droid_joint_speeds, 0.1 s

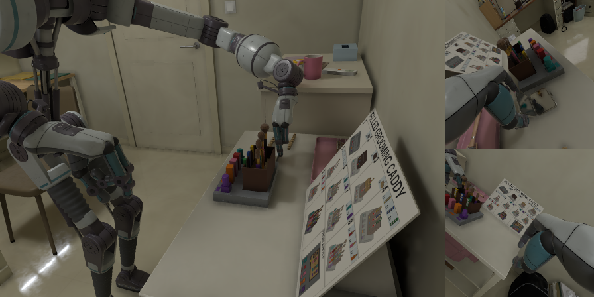R joints -19 59 26 135 48 -50 20, 491 -402 213, 22 5 -97, 95 20 22, 13, tips 21 34 153, 23 82 155, 9 55 93. L joints 83 44 -86 80 106 -51 -60, 726 168 62, 0 1 -100, -12 99 1, 42, tips 21 -17 153, 21 -102 154, 9 -56 78. Torso joints 517. Base. Camera 864 -794 528, -31 84 -44, 95 31 -7

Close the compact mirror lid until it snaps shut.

[0.00, 0.00, -0.01, 0.00, 0.00, 0.00, 0.00, 0.89, 0.000, 0.000, 0.000, 0.000, 0.000, 0.000, 0.000, 0.000, 0.000, -0.02, 0.25, -0.14, 0.56, -0.65, 0.64, 0.29, 0.77, 0.000, 0.000, 0.000, 0.000, 0.000, 0.000, 0.000, 0.000, 0.000, 0.001, 0.000, 0.000, 0.00]
